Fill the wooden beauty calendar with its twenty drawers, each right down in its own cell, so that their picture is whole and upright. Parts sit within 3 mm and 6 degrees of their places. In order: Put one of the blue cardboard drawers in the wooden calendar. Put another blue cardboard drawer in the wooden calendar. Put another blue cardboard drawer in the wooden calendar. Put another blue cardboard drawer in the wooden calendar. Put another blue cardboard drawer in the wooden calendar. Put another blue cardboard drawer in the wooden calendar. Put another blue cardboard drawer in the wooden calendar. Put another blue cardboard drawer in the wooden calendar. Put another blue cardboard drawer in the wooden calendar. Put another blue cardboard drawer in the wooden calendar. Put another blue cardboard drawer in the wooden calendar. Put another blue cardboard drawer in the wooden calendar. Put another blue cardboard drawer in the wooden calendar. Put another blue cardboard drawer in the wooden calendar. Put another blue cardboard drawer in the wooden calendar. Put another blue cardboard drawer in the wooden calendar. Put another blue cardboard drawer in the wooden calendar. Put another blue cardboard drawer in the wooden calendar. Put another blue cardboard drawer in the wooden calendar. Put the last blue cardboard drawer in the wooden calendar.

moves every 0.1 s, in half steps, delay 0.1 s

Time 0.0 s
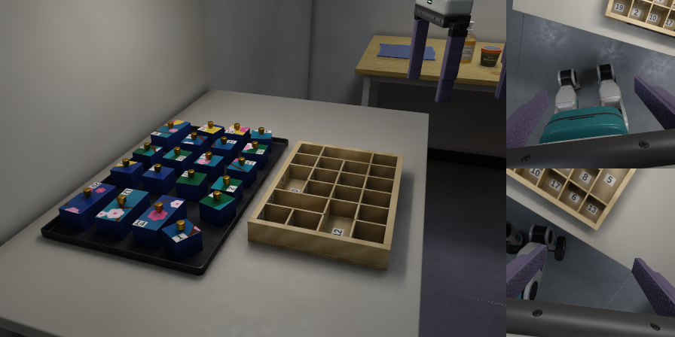C529 R584569462500600500493500600128e653513491 L584547372500600500493500600128e599494300

hold
B503500505
B510500519
R497500499 B519501536
B527501551
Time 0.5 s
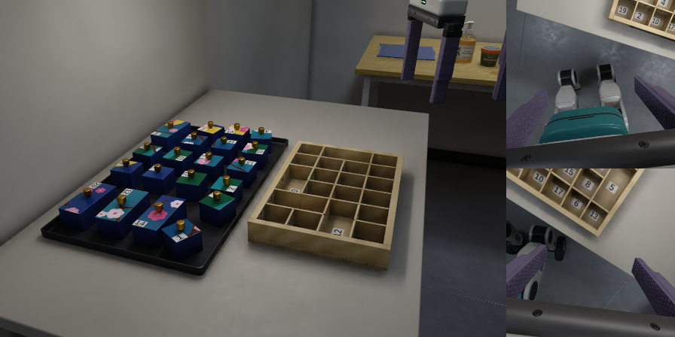C529 R576569457500600500487500599128e642513490 L580547368500600500487500599128e598494296

R496500497 B533502561
L499500498 B535502565
R499500498 B533502562
B528501553
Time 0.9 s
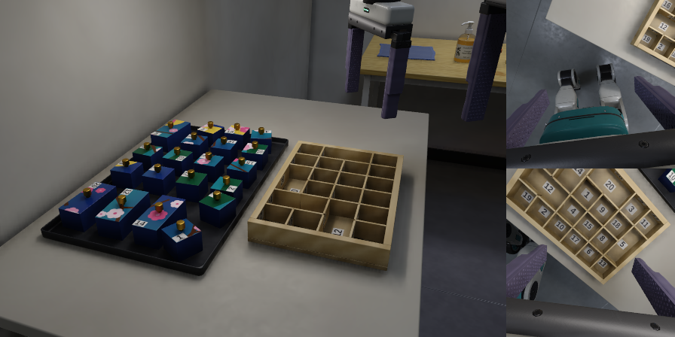C529 R545569437500600500469500595128e604513482 L565547350500600500469500595128e598494283

B521501540
B512500523
hold
R505500504
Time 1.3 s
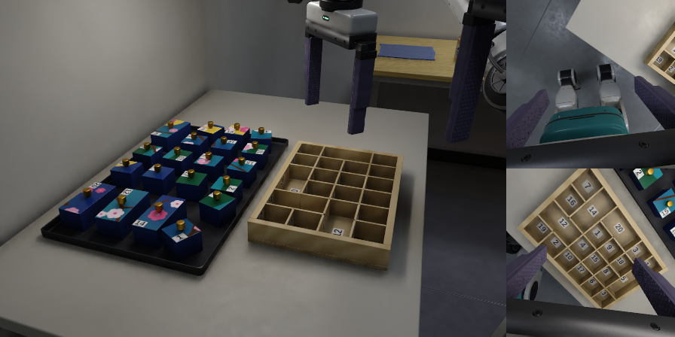C529 R533569426500600500461500592128e588513476 L561547342500600501461499592128e599494278

L502500504
hold
hold
hold
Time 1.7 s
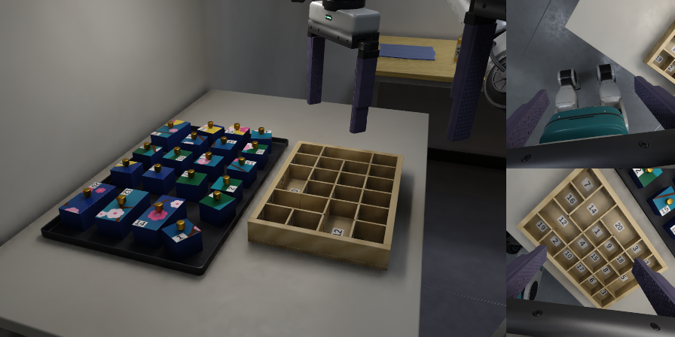C529 R534569427500600500461500592128e589513477 L561547342500600500461500592128e599494278

hold
R500496500 L500496500
R500484500e500484500 L500484500e500484500
R500468500e500466500 L500468500e500466500
R500456500e500456500 L500456500e500456500
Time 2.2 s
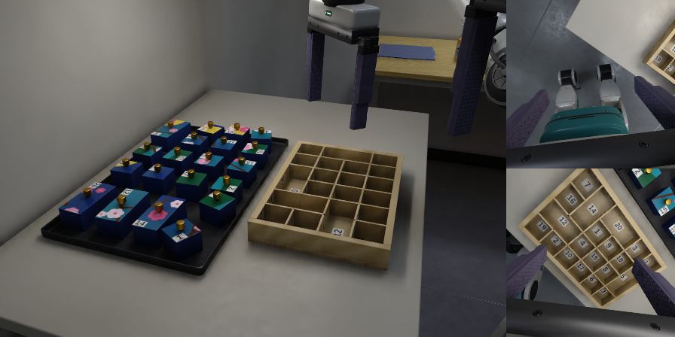C529 R534565427500600500461500592128e589509477 L561543342500600500461500592128e599490279

R500450500e499454498 L500450500e501456502
R500450500e501456497 L500450500e501458502
R500458500e500460500 L500458500e500460500
R500464500e500462500 L500464500e499460498
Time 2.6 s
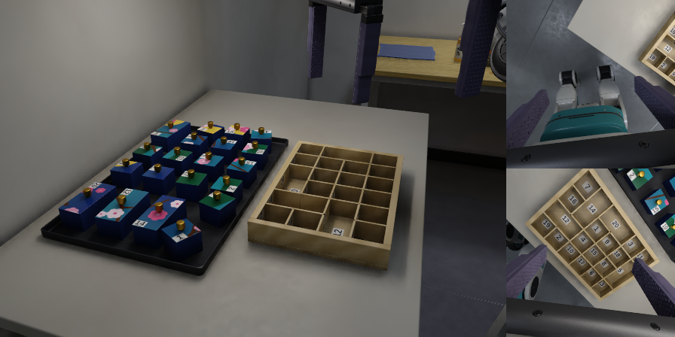C529 R534554427500600500461500592128e589500476 L561533342500600500461500592128e599481279

R500472500e499464503 L500472500e498462496
Le498478496
hold
R500500500
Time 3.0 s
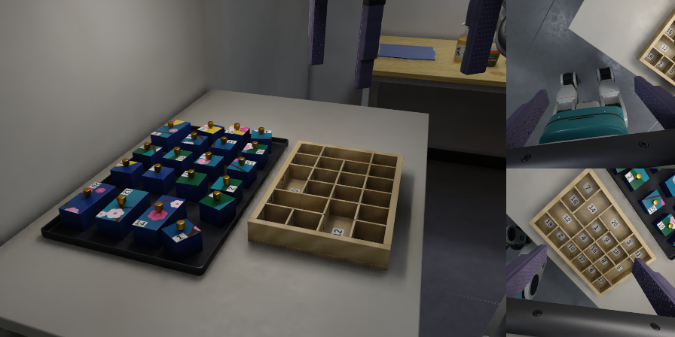C529 R534551427500600500461500592128e589495477 L561530342500600500461500592128e598476278

hold
hold
R491512505500494500460
R479530511501484497460
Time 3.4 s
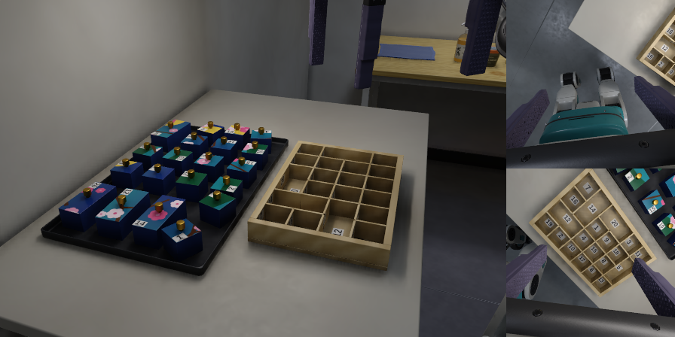C529 R533552428500600500460500592128e589496477 L561530342500600500461500592128e598476278

R459550522503470496460
R444564530503458496500
R432568538503448496500
R425564547505438497500
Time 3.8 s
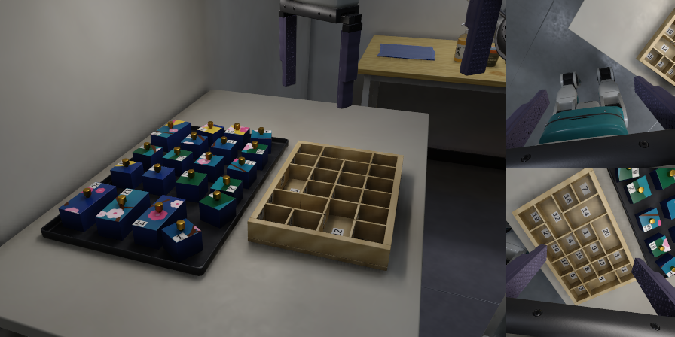C529 R522564434503600502435501576128e579505479 L561530342500600500461500592128e599476278

R424546552507434496500e451528492
R423526555508432498460e458506484
R424510554509432500460
R429500554509430500460
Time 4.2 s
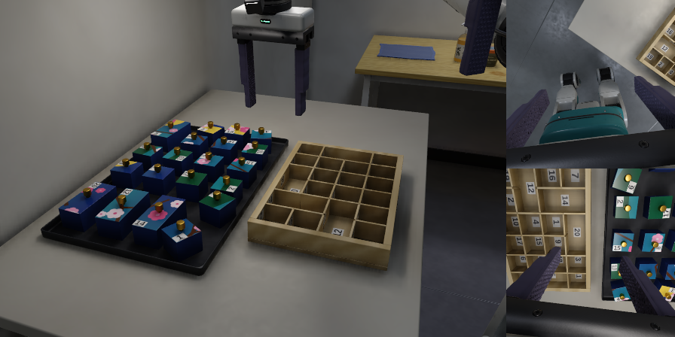C529 R506572446504600509406501535088e569508476 L561530342500600500461500592128e599476278

R432496550509430500460
R434494546508430502460
R438494540509430504500
R440494536507428505478
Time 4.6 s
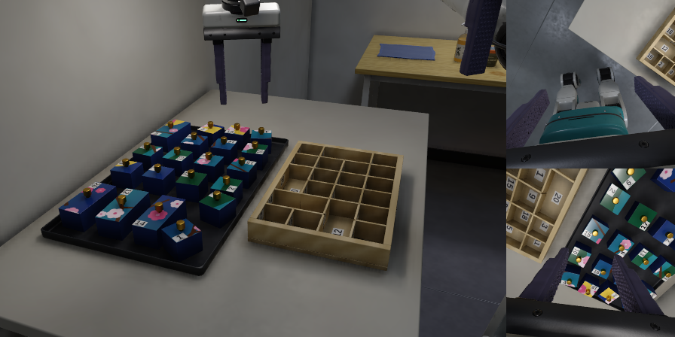C529 R492571456498599515401501483047e564506472 L561530342500600500461500592128e599476278

R447494528507428505500
R452494521507430505500
R461496512507436505500
R471496504506444506500
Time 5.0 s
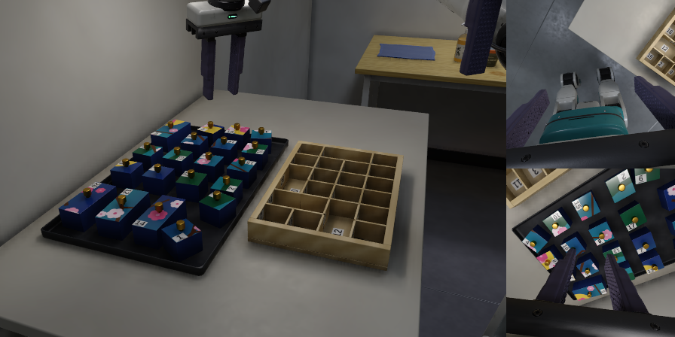C529 R482570461487598516423500436044e562507472 L561530342500600500461500592128e598476278

R481496499505458504500
R489498497502472504500
R495500498501486502500
hold
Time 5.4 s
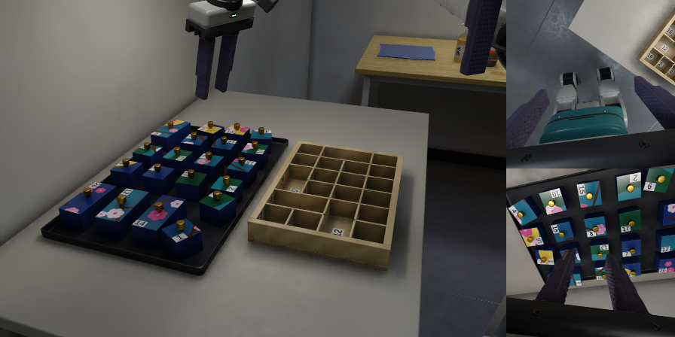C529 R479570460481597515440500420044e563509474 L561530342500600500461500592128e598476278

hold
hold
R500514500498502496500
R497532499494500494500
R493558499492500489500
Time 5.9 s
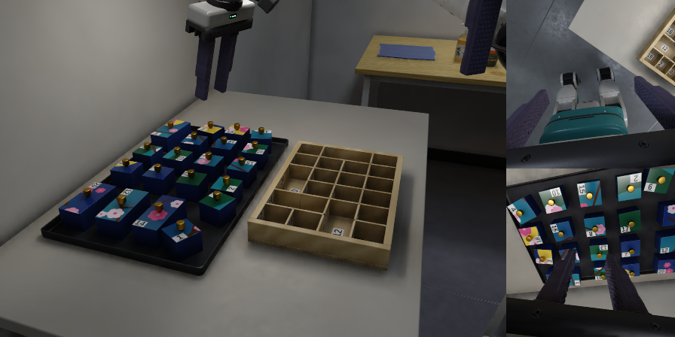C529 R479572460483598514439500421044e562509473 L561529342500600500461500592128e598476278

R491578500487500484500
R489588501486500482500
R491584500486500482500
R493564499489500488500
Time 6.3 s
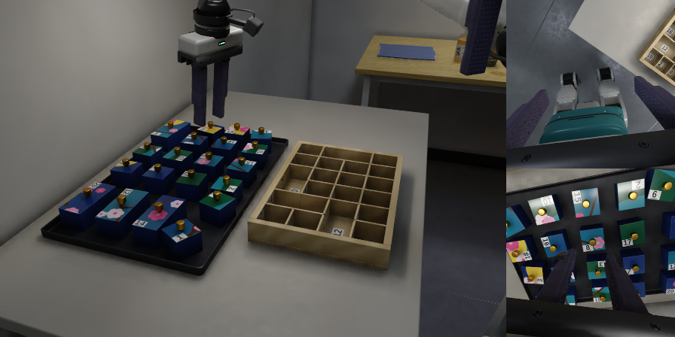C529 R477589461495600505439500420044e553511467 L561530342500600500461500592128e599476278

R496540500494500492500
R497518499
hold
R500500500
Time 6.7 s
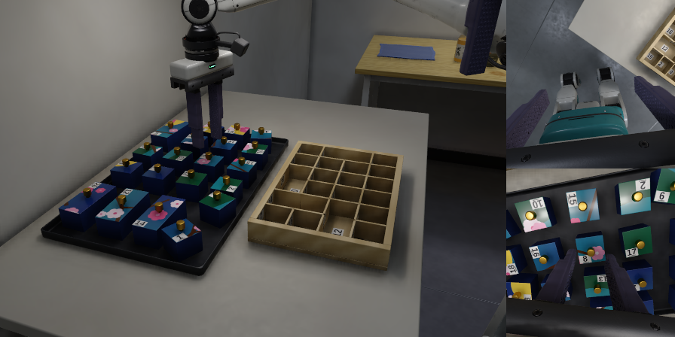C529 R476596460500600500439500420044e549513464 L561529342500600500461500592128e599476278

hold
hold
hold
R501500502
hold
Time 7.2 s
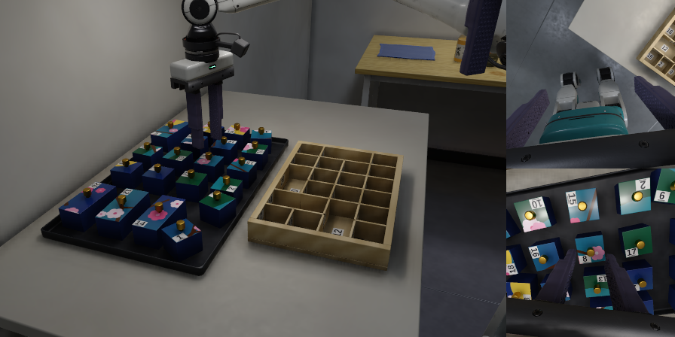C529 R476596460500600500439500420044e550513465 L561530342500600500461500592128e598476278

hold
hold
R500510500498500501488
R500522500
R502532499
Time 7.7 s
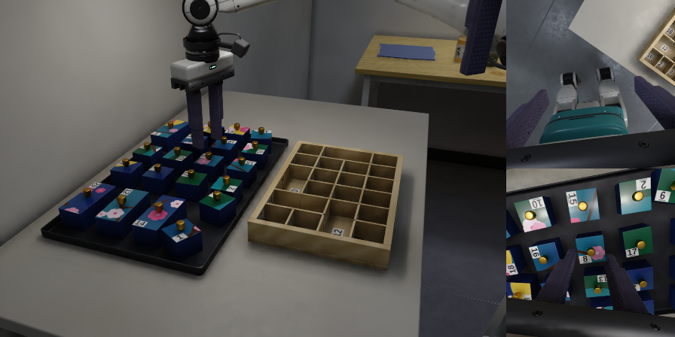C529 R476597461500600500439500420044e550513465 L561529342500600500461500592128e598476278

R502536499
R500530500
R500520500
R497510499
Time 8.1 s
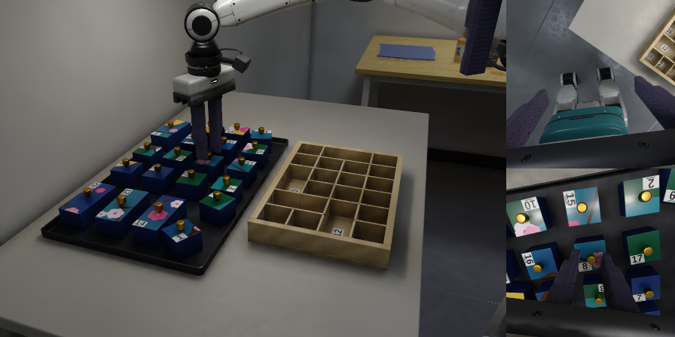C529 R476604461500600500439500420032e549516465 L561530342500600500461500592128e598476278

R500504500
hold
R500500500500500500468
hold
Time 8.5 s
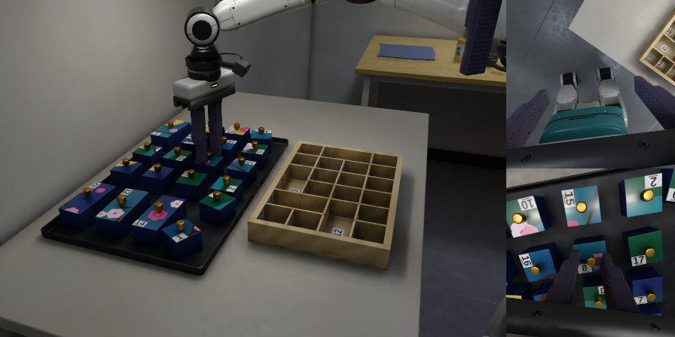C529 R476605461500600500439500420032e548516464 L561529342500600500461500592128e598476278

hold
hold
hold
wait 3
R500482500
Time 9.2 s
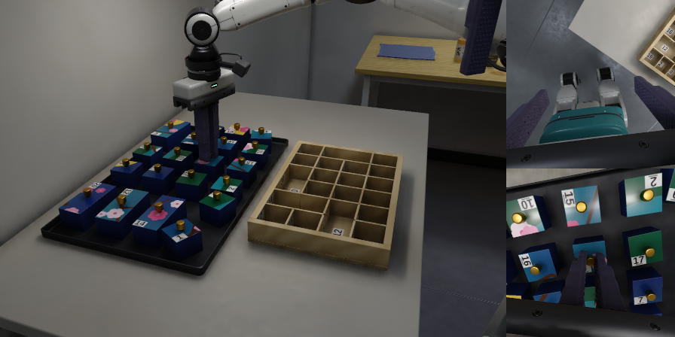C529 R476605460500600500439500420013e548516464 L561529342500600500461500592128e598476278

R500458500
R502428499
R504406498501504497500
R511390492501518497500
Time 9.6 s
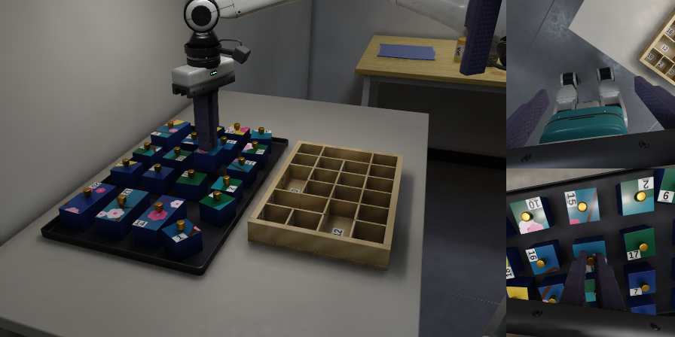C529 R476594460499600500439499421013e551512465 L561530342500600500461500592128e598476278

R523388483500534500500
R534408479500550500500e533464512
R541434476499560498500
R544458472501564497500
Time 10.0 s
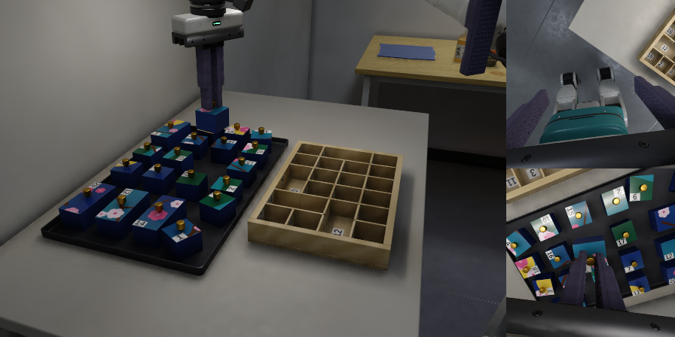C529 R482572457499600500419499442013e558505468 L561530342500600500461500592128e598476278

R545474469501566497500
R546484471499568498500
R544492472499568498500
R543498470499566498500
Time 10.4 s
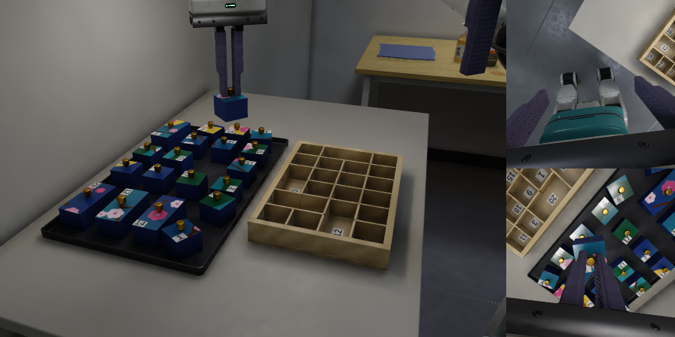C529 R492567450500600500401500488013e564505472 L561529342500600500461500592128e598476279

R545500469499566498500
R546500471499568498500e526502515
R544500472499568498500e526494511
R544500472499566498500
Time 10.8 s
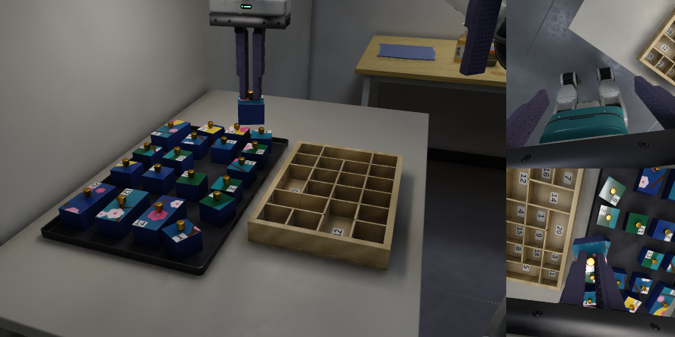C529 R500567445500600500405500531013e569506475 L561529342500600500461500592128e598476278

R544500472500566500500
R546498471500566500500
R546498471499566498500
R543500470499568498500e525470496
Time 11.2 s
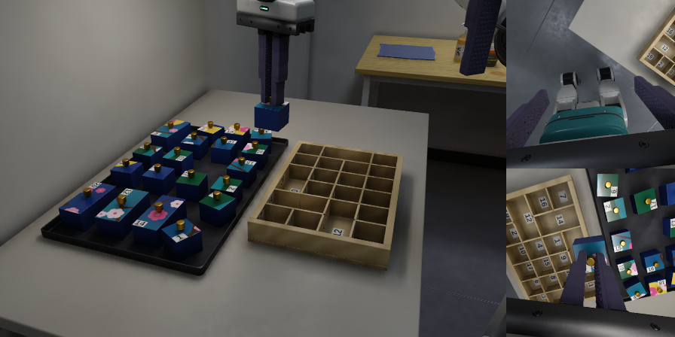C529 R511567438499600500436499577013e576503477 L561530342500600500461500592128e598476278

R543500470499568498500
R546500471499566498500
R546498471499566498500
R543498470499566498500
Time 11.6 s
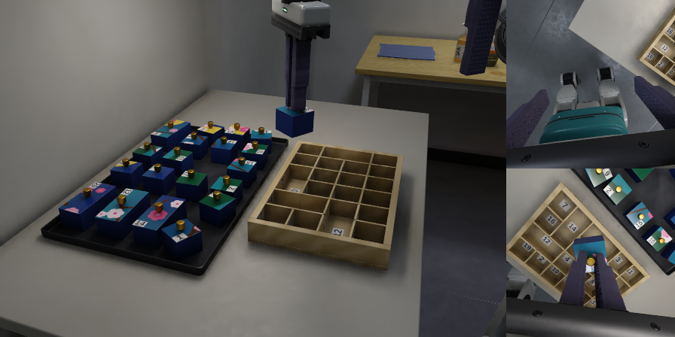C529 R521567431500600500481500598013e582496475 L561529342500600500461500592128e598476278

R543500470499566498500
R541500471500564500500e529460482
R540500474500560500500e530460480
R535500477499552498500
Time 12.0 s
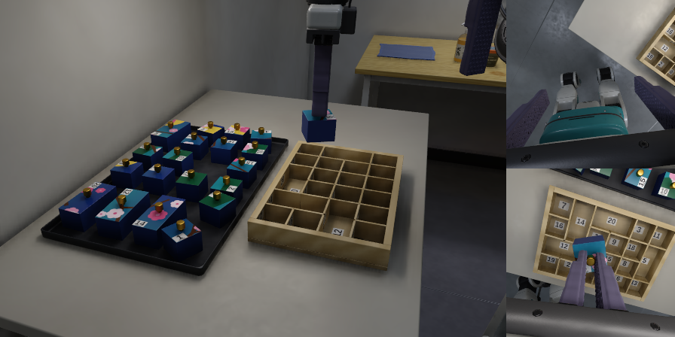C529 R529567426500600500524500597013e586490473 L561529342500600500461500592128e598476278

R528498480499544498500
R520498487500532500500
R515500490500522500500
R508500494497512499500
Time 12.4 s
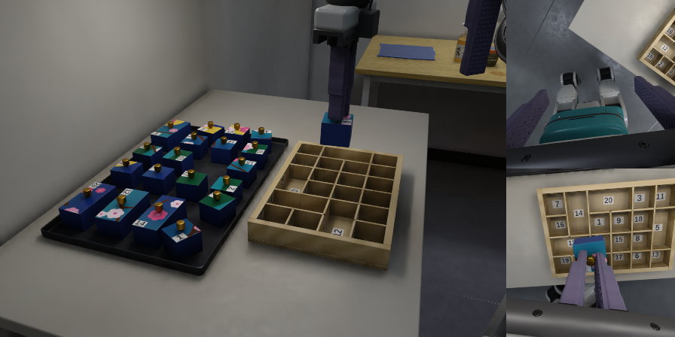C529 R536567421500600500556499583013e591483469 L561530342500600500461500592128e598476279

hold
R498500501500500500500
hold
R501500502
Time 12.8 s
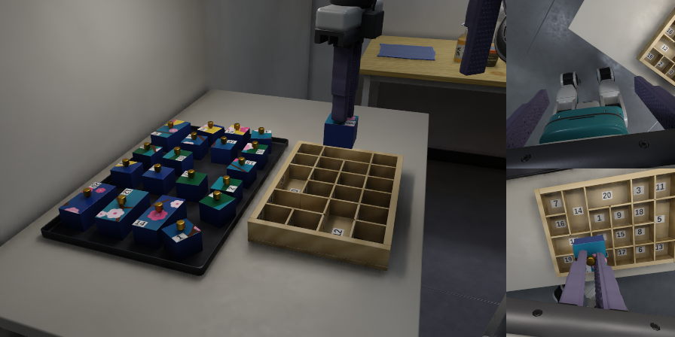C529 R536567421501600500559500581013e591483469 L561529343500600500461500592128e598476278

R506508515
R511520533
R521536557
R533548580e566532526
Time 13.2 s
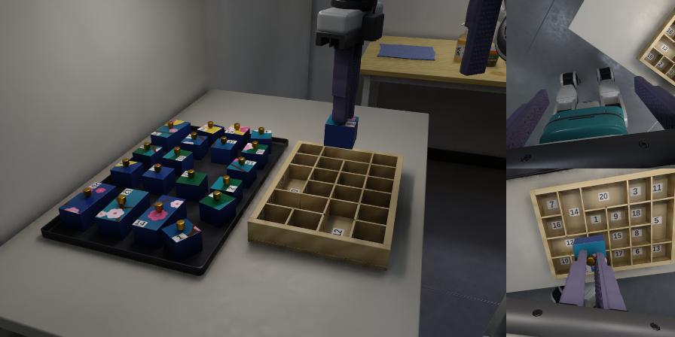C529 R537569424501600499559500581013e594485471 L561529342500600500461500592128e598476278

R545554594503500501500e584538526
R552556597e589546523
R549560583e572534512
R537562562e547516502
